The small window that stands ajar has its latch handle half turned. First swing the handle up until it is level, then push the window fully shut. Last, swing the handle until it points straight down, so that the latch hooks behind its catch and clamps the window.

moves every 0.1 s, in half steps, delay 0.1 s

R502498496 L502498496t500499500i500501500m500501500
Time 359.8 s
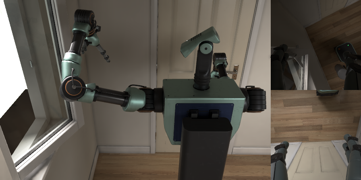C529 R632713630500600500400500503126t500425646i512574647m488574647e629681555 L447613548504590543586518453126t500575645i512426647m488426647e434618470

L498494494502494503500t500491500i500509500m500509500
L493486493506486508500t500488500i500512500m500512500
L485474488512474514500t500489500i500511500m500511500
L476464482516464521500t500492500i500511500m500511500
L471458478520458523500t500493500i500511500m500511500
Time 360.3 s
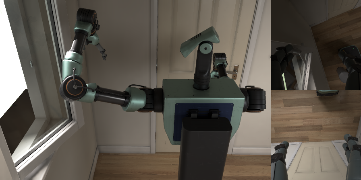C529 R632713630500600500400500503126t500425646i512574647m488574647e629681555 L443609547492588548590527466107t500563646i512439647m488439647e436616467

L468456478521458524500t500494500i500511500m500511500
L464454478521458524500t500494500i500511500m500511500
L462454479521458524500t500494500i500511500m500511500
L462450475523458523500t500493500i500511500m500511500
L463448474524458525500t500492500i500511500m500511500
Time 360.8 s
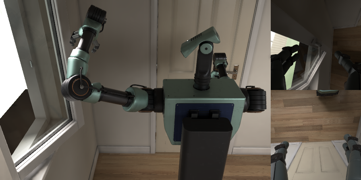C529 R632713630500600500400500503126t500425646i512574647m488574647e629681555 L432597542454572552586549509081t500553646i512455647m488455647e442610457

L467446472522460526500t500491500i500512500m500512500
L468444473522462526500t500491500i500511500m500511500
L475452476519470521500t500491500i500505500m500505500
L485468484513480516500t500491500i500505500m500505500
L493480490507488510500t500489500
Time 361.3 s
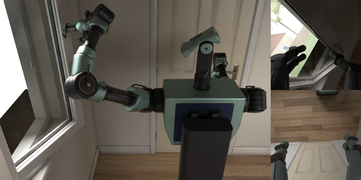C529 R632713630500600500400500503126t500425646i512574647m488574647e629681555 L423584536425550544566560544054t500540646i512469647m488469647e448605451

Lt500497499i500505499m500505499
R502498499 Lt500489497i500510497m500510497
L502498496t500497499i500502499m500502499
Lt500490498i500504499m500504499
Lt500501501i500495501m500495501
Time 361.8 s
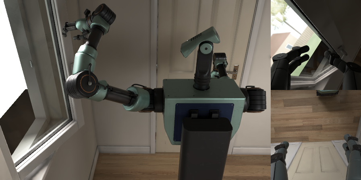C529 R632713631500600500400500503126t500425646i512574647m488574647e629681555 L422582536422547542563561548036t500529644i512476645m488476645e449604451

Li500495501m500495501
L503498493
hold
L504496495
hold
hold
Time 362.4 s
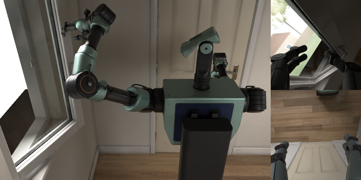C529 R632713631500600500400500503126t500425646i512574647m488574647e629681555 L422582535422547542563561547041t500530645i512472646m488472646e449604451

hold
R502504496 L502504496
R501510497e500512500 L502512496e498514501
R501520497e501522502 L502520496e503522501
R501528497e501530502 L502528496e504528499
